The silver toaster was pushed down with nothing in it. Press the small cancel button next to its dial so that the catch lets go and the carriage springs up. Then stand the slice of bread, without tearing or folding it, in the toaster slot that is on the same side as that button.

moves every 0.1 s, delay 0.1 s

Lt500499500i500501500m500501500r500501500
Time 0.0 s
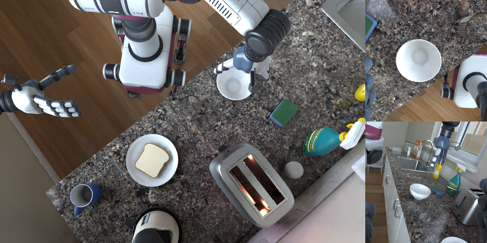C581 R422673302597507523524465410126t500425645i523574647m500574647r477574647e335645358 L545684315500600500401500512126t500576645i523426647m500426647r477426647e486611367

L499508494498498500500t500491500i500509500m500509500r500509500
L498520484494496500500t500488500i500512500m500512500r500512500
L499532474491495500500t500489500i500511500m500511500r500511500
L500540468488495499500t500491500i500504500m500504500r500504500
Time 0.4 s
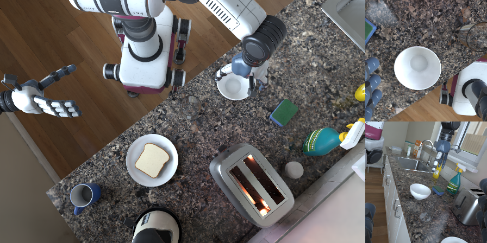C581 R422673302597507523524465410126t500425645i523574647m500574647r477574647e335645358 L544691309500600493400501508110t500565645i523438647m500438647r477438647e486612364

L501545467486496498500i500504500m500504500r500504500
L502546467485497497500t500502500i500501500m500501500r500501500
L503547468485498496500t500494502i500507501m500507501r500507501
L504548468484498496500t500499499i500502500m500502500r500502500
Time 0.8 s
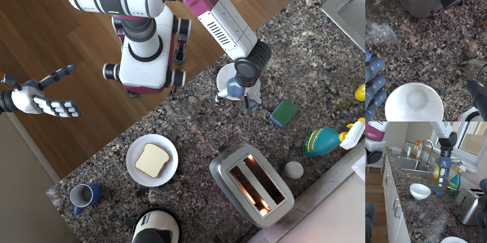C581 R422673302597507523524465410126t500425645i523574647m500574647r477574647e335645358 L544708296503597476400504503104t500562646i523440647m500440647r477440647e490614359

L505544472483497496500t500493500i500504500m500504500r500504500
L505537478484496495500t500485500i500507500m500507500r500507500
L504532483485496495500t500499500i500500499m500500499r500500499
L503528488487495495500t500504499i500497500m500497500r500497500
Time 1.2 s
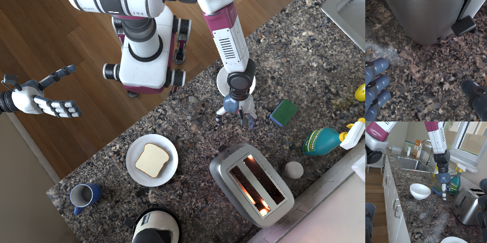C581 R422673302597507523524465410126t500425645i523574647m500574647r477574647e335645358 L546727284511588454401511496087t500552646i523447647m500447647r477447647e517614355

L503523490487494496500e599523516
R501500500 L501517490486493496500t500505499i500497500m500497500r500497500e581533509
L499513491484491495500e563537501
L499511496484489494500
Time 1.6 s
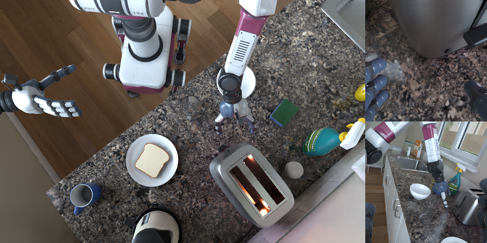C581 R422673302597507523524465410126t500425645i523574647m500574647r477574647e335645358 L547735280520579442402514486099t500559645i523442647m500442647r477442647e545622359

L499506501485488494500
L498501504487487494500
L497497505489488494500
L498496505491489494500
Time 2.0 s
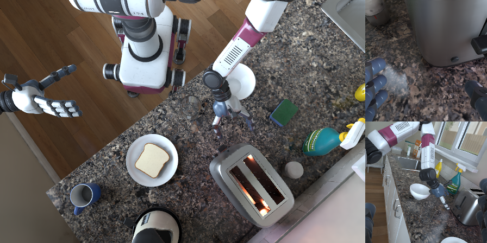C581 R422672302597507523524465410126t500425645i523574647m500574647r477574647e335645358 L547736281538563432408517465100t500559645i523442647m500442647r477442647e557634354

L499496505493491496500
L499497505495493497500
L499498503
hold
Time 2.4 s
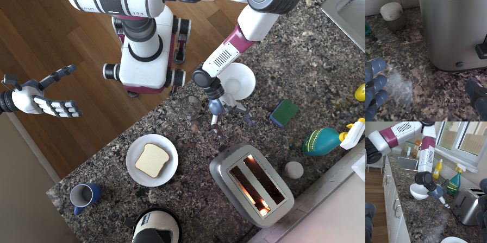C581 R422673302597507523524465410126t500425645i523574647m500574647r477574647e335645358 L547734283549555432414518453100t500559645i523442647m500442647r477442647e554636348

hold
L504505495
L507511490
L510513487
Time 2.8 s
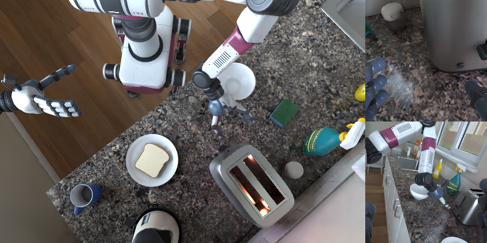C581 R422672302597507523524465410126t500425645i523574647m500574647r477574647e335645358 L548736281549554432414519453100t500559645i523442647m500442647r477442647e554637347

L510512486
L510508487
L508505489
L507502492
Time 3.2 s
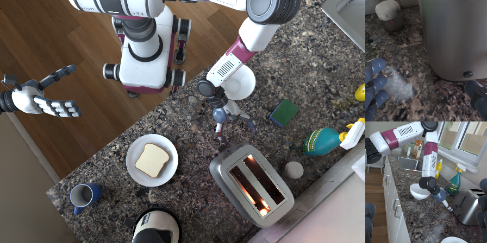C581 R422673302597507523524465410126t500425645i523574647m500574647r477574647e335645358 L552740275549555432414519453100t500559645i523442647m500442647r477442647e555641343

L504501494
L502500497
hold
L501500498
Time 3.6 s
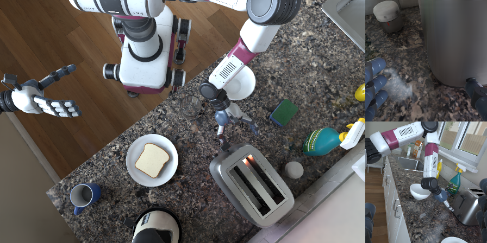C581 R422673302597507523524465410126t500425645i523574647m500574647r477574647e335645358 L553741274549555432414519453100t500560645i523442647m500442647r477442647e555642343

hold
L500499500t500495500i500503500m500503500r500503500
L492493506t500487500i500511500m500511500r500511500
L482485513i500511500m500511500r500511500
L469476515499498505500t500499500i500511500m500511500r500511500
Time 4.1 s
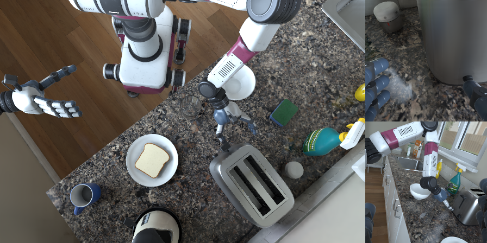C581 R423673302597507524524465410126t500425645i523574647m500574647r477574647e335645358 L549738277549555432414519453084t500551645i523450647m500450647r477450647e554639345

L458470510498497512500t500507500i500511500m500511500r500511500
L452468499497496518500i500512500m500512500r500512500
L450469488496495523500i500512500m500512500r500512500
L452471480496495526500i500512500m500512500r500512500e504496510
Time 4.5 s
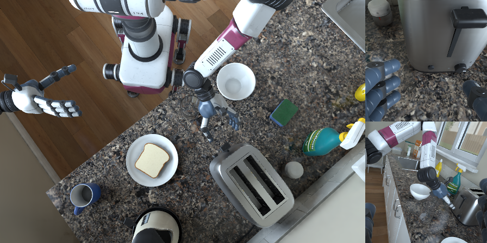C581 R422673302597507524524465410126t500425645i523574647m500574647r477574647e335645358 L533727278541561432414500449078t500557645i523461647m500461647r477461647e551632350

L456474477495495527500i500512500m500512500r500512500
L459479476495495527500t500486500i500502499m500502499r500502499
L459484476496494527500t500491500i500503500m500503500r500503500
L459488475499490524500t500484500i500503500m500503500r500503500
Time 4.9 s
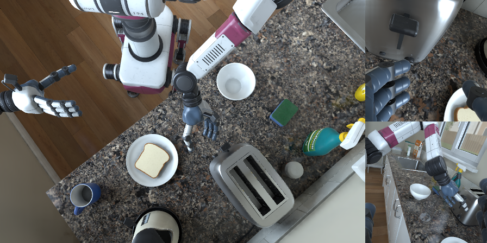C581 R422673302597507523524465410126t500425645i523574647m500574647r477574647e335645358 L514717269522569431425466443064t500553645i523471647m500471647r477471647e553632352

L459491475503486521500t500487499
L457495474506483520500t500488500
L456498474508482519500t500488500
L455503474508482519500t500488500
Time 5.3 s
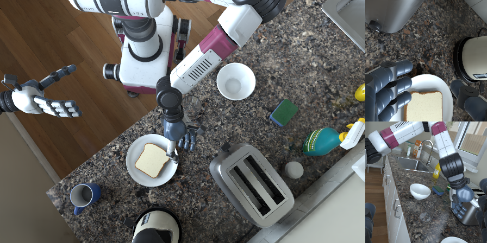C581 R422673302597507523524465410126t500425645i523574647m500574647r477574647e335645358 L496714259514578439453451427047t500539645i523474647m500474647r477474647e544633343

L453509473508482518500t500496500i500502500m500502500r500502500
L453516472508483517500t500489497i500506498m500506498r500506498
L455523473507484516500t500496500i500500499m500500499r500500499
L463530478505487514500t500494499i500501500m500501500r500501500
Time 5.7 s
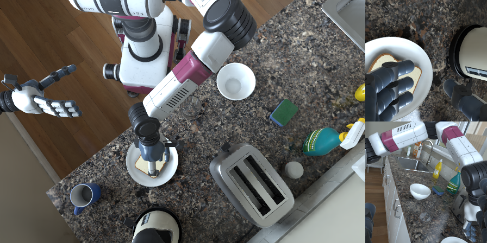C581 R422673302597507523524465410126t500425645i523574647m500574647r477574647e335645358 L476719248507588453487454412034t500529644i523478646m500478646r477478646e528639329

L473533484504490510500t500490498i500503500m500503500r500503500
L485532491502495506500t500499500i500499501m500499501r500499501
L494527496t500501501i500497501m500497501r500497501
L499516498
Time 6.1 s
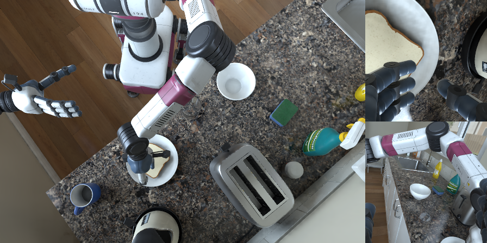C581 R422673302597507523524465410126t500425645i523574647m500574647r477574647e335645358 L466733243501591458504458409029t500524644i523477646m500477646r477477646e517651319

Li500498500m500498500r500498500
hold
hold
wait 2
L500507500
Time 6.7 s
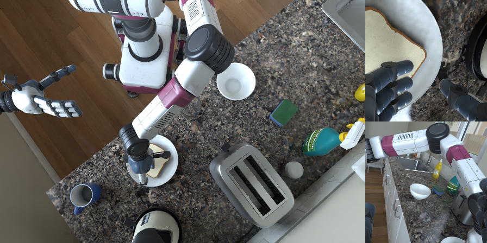C581 R422673302597507523524465410126t500425645i523574647m500574647r477574647e335645358 L466735242501591458503458409033t500526645i523475647m500475647r477475647e517652319

L500514500
L500517500
L500516500
L500513500
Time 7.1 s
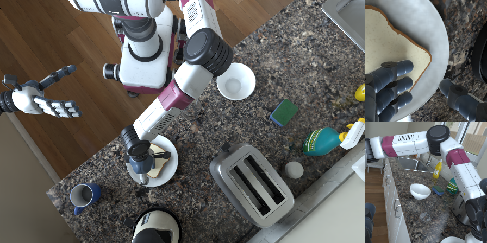C581 R422673302597507523524465410126t500425645i523574647m500574647r477574647e335645358 L466740242501591458503458409033t500526645i523475647m500475647r477475647e516654318

L500510501500499500500
L501506507500496500500
L502503514500493500500
L503501519500489500500i500498501r500498501
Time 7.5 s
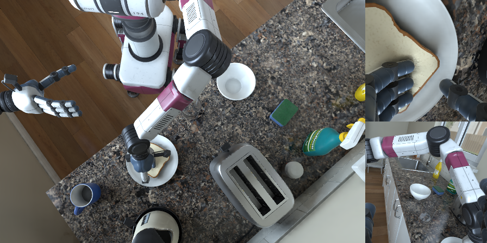C581 R422673302597507523524465410126t500425645i523574647m500574647r477574647e335645358 L466743245503591458508458410032t500526645i523477646m500477646r477477646e515654318

L503501520500485500500i500497501m500498501
L503501520500483499500m500497501r500497501
L503501520501483499500i500496501
L503501521501484500500i500496501m500497501r500497501
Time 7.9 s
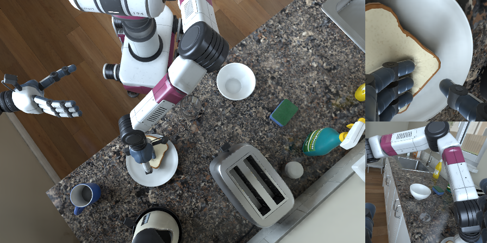C581 R422673302597507524524465410126t500425645i523574647m500574647r477574647e335645358 L467743253513590459528457414032t500526645i523477646m500476646r477476646e512649320

L502501521500484500500i500496501m500497501
L503501520500486500500i500496501m500496501
L502499518501489500500i500496501r500497500
L502491514
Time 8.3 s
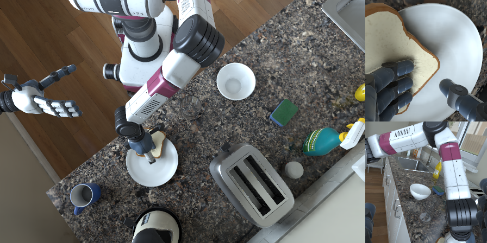C581 R422673302597507524524465410126t500425645i523574647m500574647r477574647e335645358 L468743260519590462543457420033t500526645i523476647m500475647r477476647e510646322

L500481513500498499500m500497500r500497500
L497475520498500498500i500497500m500499500r500499500
L495476530496501497500i500500499m500502499r500501500
L493484537494502496500i500502499r500502500
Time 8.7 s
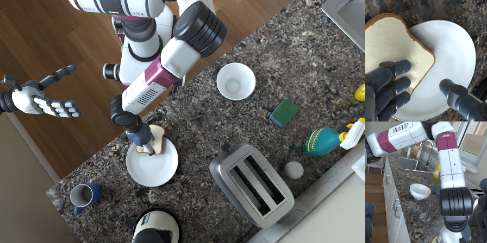C581 R422672302597507524524465410126t500425645i523574647m500574647r477574647e335645358 L468735268522589461544455422036t500526645i523472647m500473647r477473647e510640326

L493492541493503496500
L493501543492503495500e476477521
L494508542492503495500i500501500
L496517533494502496500
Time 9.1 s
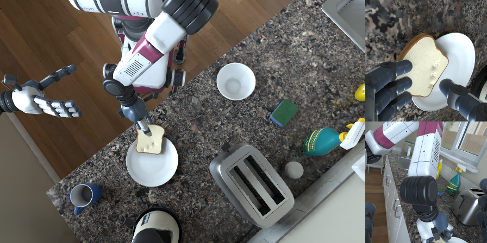C581 R422672302597507524525465410126t500425645i523574647m500574647r477574647e335645358 L465733287526582448537442427034t500526645i523474646m500475646r477475647e501627337

L498525522496501498500
L500526510498501499500
L500522503
L500512500
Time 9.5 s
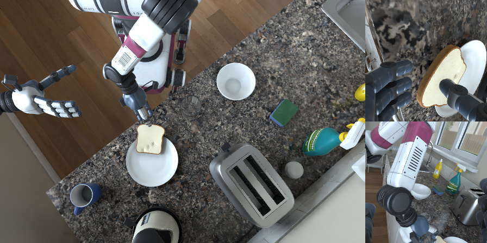C581 R422673302597507524524465410126t500425645i523574647m500574647r477574647e335645358 L465742293527579444535438429034t500526645i523475646m500475646r477475647e493629336

hold
L500500500
hold
L501500499
L504500493
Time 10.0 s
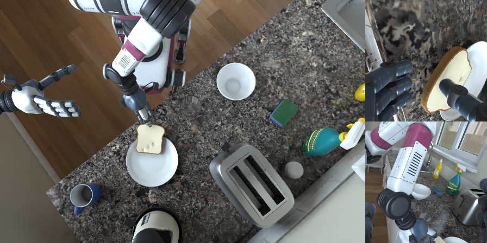C581 R422673302597507523524465410126t500425645i523574647m500574647r477574647e335645358 L465744293527579445535439429034t500526645i523475646m500475646r477475647e492631334

L507500486500499500500
L509500482
L510500481
L509500483
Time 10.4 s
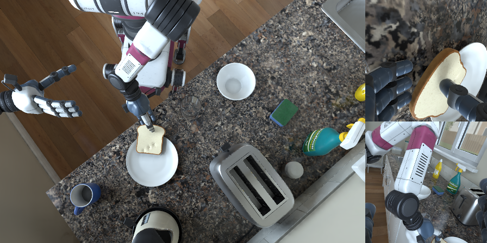C581 R422673302597507523524465410126t500425645i523574647m500574647r477574647e335645358 L468744286527579445535439429034t500526645i523475646m500475646r477475647e496633332

L507500486500499500500
L504500492
hold
hold
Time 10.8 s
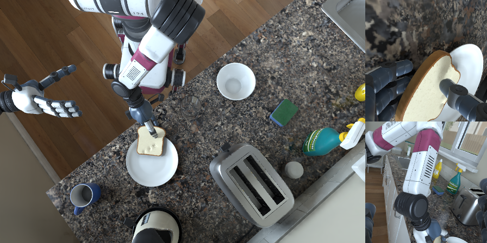C581 R422673302597507523524465410126t500425645i523574647m500574647r477574647e335645358 L470744282528579446536439429034t500526645i523475646m500475646r477475647e497633331

hold
L500497501t500492500i500508500m500508500r500509500
L500494502t500488500i500512500m500512500r500512500
L500493502t500488500i500512500m500512500r500513500
L500494501t500498500i500501500m500501500r500502500
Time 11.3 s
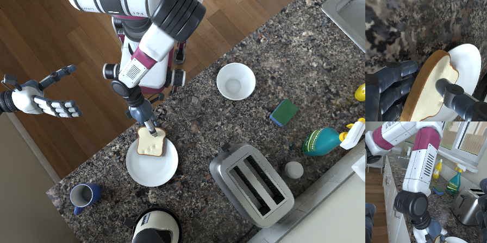C581 R422673302597507523524465410126t500425645i523574647m500574647r477574647e335645358 L470742283528579445536439430019t500519645i523482647m500482647r477483647e498633332

L500495500t500495498i500502499m500502499r500504498
L500496500t500499500i500501500m500501500r500502500
L500496500t500495499i500504500m500503500r500504499
L500496499t500493498i500504499m500504499r500504499
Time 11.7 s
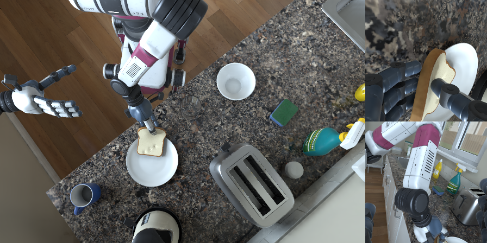C581 R422673302597507523524465410126t500425645i523574647m500574647r477574647e335645358 L470740283528579445536439429011t500515644i523486646m500486646r477487647e499631333

L500496499t500492497i500504498m500505498r500505498
L500496499i500504499m500504499
L500496499
L500495498
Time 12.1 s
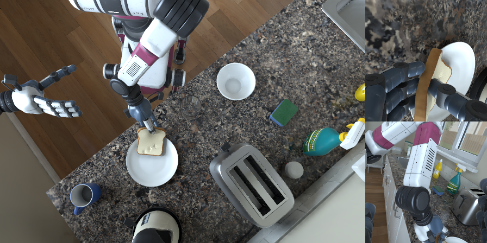C581 R422673302597507523524465410126t500425645i523574647m500574647r477574647e335645358 L470739282528579445536439429004t500510643i523490645m500488646r477491645e499630334

L500488496501501498500t500496499m500503499r500502500
L500479492503503497500
L500467487506506495500r500502500
L501458483509508492500i500501500m500503499
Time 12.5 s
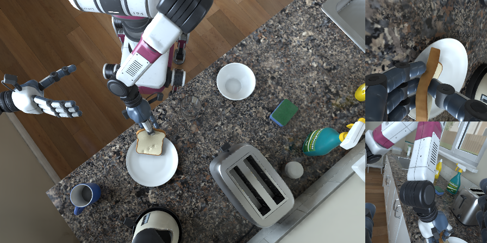C581 R422673302597507523524465410126t500425645i523574647m500574647r477574647e335645358 L470730279529580448530441425003t500509643i523491645m500488646r477492645e503627336

L503451478513511489500t500498500
L507446475516514487500t500499500m500503500
L514445476518516485500
L521445479519517484500t500499500i500500501m500502500
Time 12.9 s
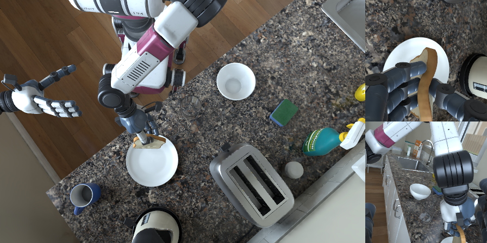C581 R422673302597507523524465410126t500425645i523574647m500574647r477574647e335645358 L473711271534584458509453412003t500509644i523491645m500489646r477492645e509626338

L527446482520518482500t500500501i500499501r500500501
L531448485520520482500m500501500
L536452487515523485500t500501500
L541455487510527489500t500499500m500502500
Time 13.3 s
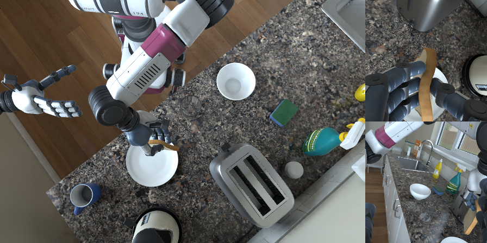C581 R422673302597507523524465410126t500425645i523574647m500574647r477574647e335645358 L484688264544585471475481405004t500510645i523490646m500489647r477492646e513627337

L548462487506529492500
L553469485505529494500t500499500
L557479484504528495500
L560487483503525496500i500501500
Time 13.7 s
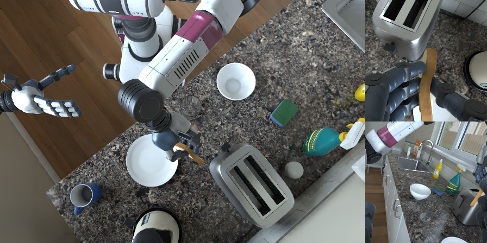C581 R422673302597507523524465410126t500425645i523574647m500574647r477574647e335645358 L508673257537584460433495426004t500511645i523490646m500489647r477492647e534627343

L561494483503521496500
L560499483502517497500
L559502482501510498500
L558503481
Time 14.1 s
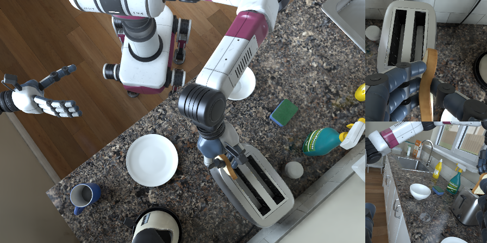C581 R422673302597507523524465410126t500425645i523574647m500574647r477574647e335645358 L530671250530584455417499444004t500511645i523491646m500489647r477492647e547632346

L553502482
L547502484
L540502485
L534502487
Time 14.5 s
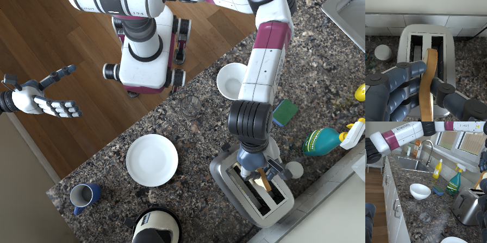C581 R422673302597507523524465410126t500425645i523574647m500574647r477574647e335645358 L552672242530584455417500445004t500511645i523491646m500489647r477492647e553639344

L526501489
L519501491
L510500495
L504500498
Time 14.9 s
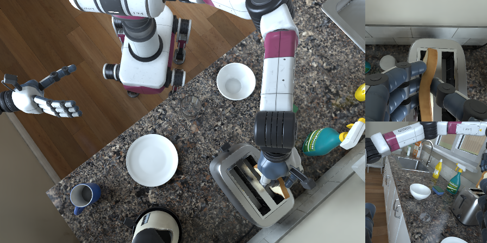C581 R422673302597507523524465410126t500425645i523574647m500574647r477574647e335645358 L562673238530584455417500444004t500511645i523491646m500489647r477492647e553642341

hold
hold
hold
hold
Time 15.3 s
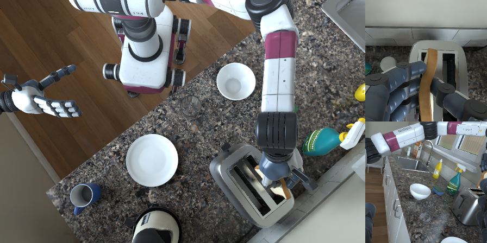C581 R422673302597507523524465410126t500425645i523574647m500574647r477574647e335645358 L563673237530584455417500444004t500511645i523491646m500489647r477492647e553643341

hold
hold
hold
L500508501
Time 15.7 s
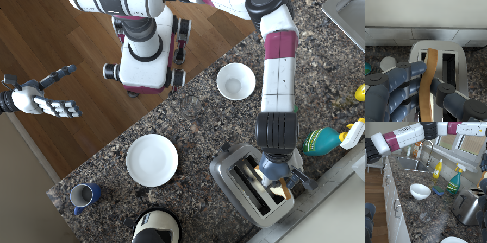C581 R422673302597507523524465410126t500425645i523574647m500574647r477574647e335645358 L563673237530584455417500444004t500511645i523491646m500489647r477492647e553642341

L501516501
L502522501
L502523501
L500524500
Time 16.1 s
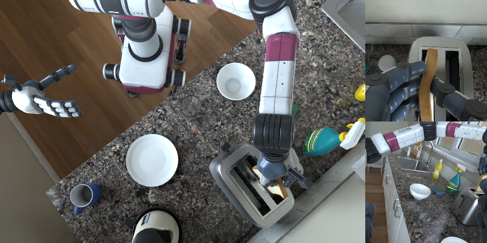C581 R422673302597507523524465410126t500425645i523574647m500574647r477574647e335645358 L563681238530584455417500444004t500511645i523491646m500490647r477492647e557645342

L500524500
L500524500
L500524501
L500520501
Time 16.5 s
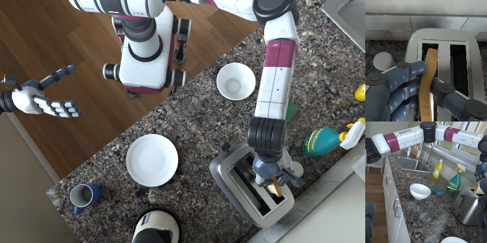C581 R422673302597507523524465410126t500425645i523574647m500574647r477574647e335645358 L563690238530584455417500444004t500511645i523491646m500490647r477492647e559647342

L500515500
L500509500
L500503500
L500500500
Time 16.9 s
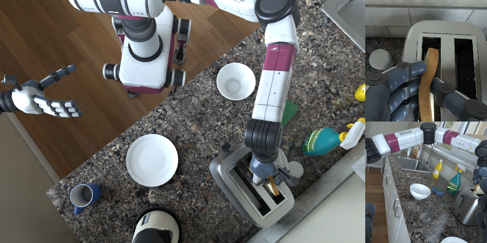C581 R422673302597507523524465410126t500425645i523574647m500574647r477574647e335645358 L563696238530584455417500444004t500511645i523491646m500490647r477492647e561649342

hold
Lt500500499i500499500m500501500
Lt500508501i500492501m500493501r500492501
L500499500t500523501i500482501m500478501r500482501
L500498500t500526501i500469500m500472500r500469500
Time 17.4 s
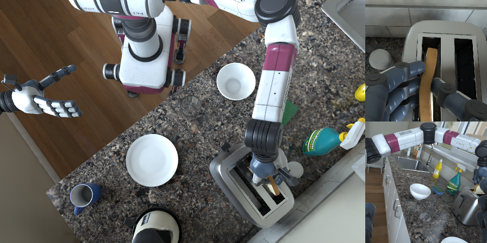C581 R422673302597507523524465410126t500425645i523574647m500574647r477574647e335645358 L563696238530584455417500444010t500514645i523487647m500486647r477488647e561649342

L500497500t500526499m500479499
L500497500t500518499i500482499m500484499r500481499
L500496500
L499489501499501500500
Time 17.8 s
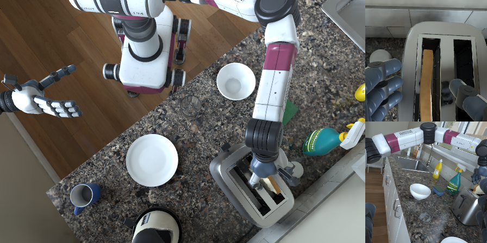C581 R422673302597507523524465410126t500425645i523574647m500574647r477574647e335645358 L563695238530584455417500444063t500541646i523459647m500460647r477460647e561649342

L497480503499501499500
L493473510498501498500
L489470516497502498500
L485471522496503498500
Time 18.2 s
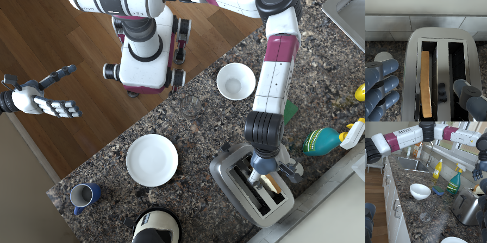C581 R422673302597507524524465410126t500425645i523574647m500574647r477574647e335645358 L560684242531582451416500446069t500544645i523457647m500457647r477458647e561645347

L482475526496503498500
L479481528497503498500
L479486527497502498500e512499518
L482490524498501498500e513507512
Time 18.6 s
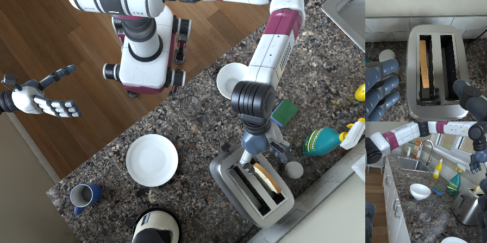C581 R422673302597507524524465410126t500425645i523574647m500574647r477574647e335645358 L552675253532578445414500450069t500544645i523457647m500457647r477458647e567642356

L486493520499501499500e511509507
L492497511e506506503
hold
hold
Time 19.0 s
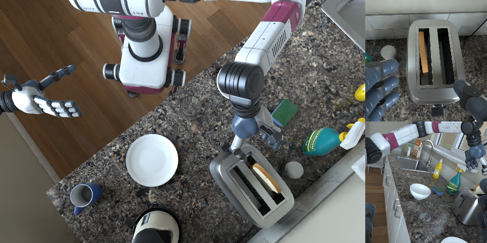C581 R422673302597507524524465410126t500425645i523574647m500574647r477574647e335645358 L548673258532576444413500451069t500544645i523457647m500457647r477458647e570644358

L500500500
hold
hold
hold
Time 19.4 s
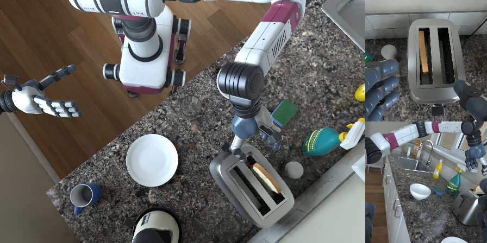C581 R422673302597507523524465410126t500425645i523574647m500574647r477574647e335645358 L548673258532577444413500450069t500544645i523457647m500457647r477458647e569644358

hold
hold
hold
hold
